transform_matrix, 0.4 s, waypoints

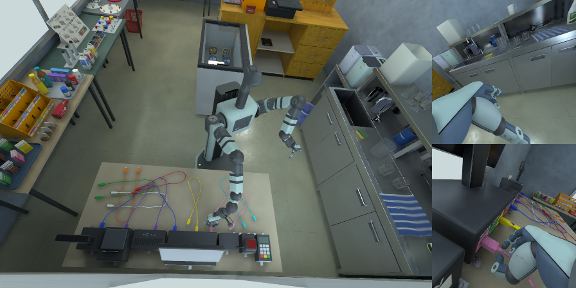R 599 -476 37, 36 -26 -90, -55 -83 2, 6, tips 14 26 90, 15 52 91, 5 37 57, -8 35 52. L 462 314 134, 42 0 -91, 0 -100 0, 61, tips 13 11 103, 13 -89 104, 5 -37 63, -8 -34 55. Base. Camera 754 -704 1336, -43 35 -83, 48 87 12
right matrix: 0.753 -0.554 0.356 0.599 -0.490 -0.832 -0.259 -0.476 0.439 0.021 -0.898 0.037; gripper: 0.006; thumb: 0.014 0.026 0.090; index: 0.015 0.052 0.091; middle: 0.005 0.037 0.057; ring: -0.008 0.035 0.052
left matrix: 0.907 0.000 0.422 0.462 0.002 -1.000 -0.004 0.314 0.422 0.004 -0.907 0.134; gripper: 0.061; thumb: 0.013 0.011 0.103; index: 0.013 -0.089 0.104; middle: 0.005 -0.037 0.063; ring: -0.008 -0.034 0.055
base: 0.000 0.000 0.000

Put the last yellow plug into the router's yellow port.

right matrix: 0.753 -0.554 0.354 0.599 -0.490 -0.832 -0.260 -0.477 0.439 0.022 -0.898 0.037; gripper: 0.017; thumb: 0.014 0.019 0.090; index: 0.014 0.060 0.091; middle: 0.005 0.037 0.062; ring: -0.008 0.034 0.056
left matrix: 0.907 0.000 0.422 0.462 0.002 -1.000 -0.004 0.314 0.422 0.005 -0.907 0.134; thumb: 0.013 0.010 0.103; middle: 0.005 -0.037 0.062
